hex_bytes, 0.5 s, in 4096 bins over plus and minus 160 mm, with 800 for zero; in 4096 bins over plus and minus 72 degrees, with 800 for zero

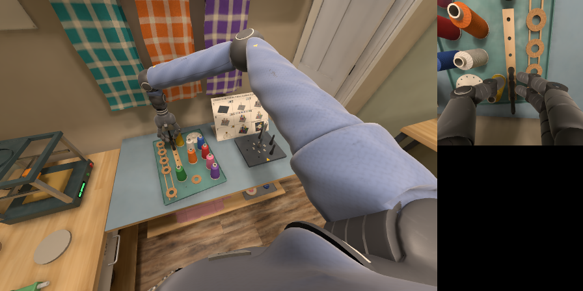R -297 628 656, 1 100 -1, -96 1 -29, 23, tips 0 -23 176, 15 22 178, -15 22 178. Base. Camera 762, 0 73 68, 100 0 0

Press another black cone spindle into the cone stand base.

80A80592D800800800D9E800800800800800800800800800800800800
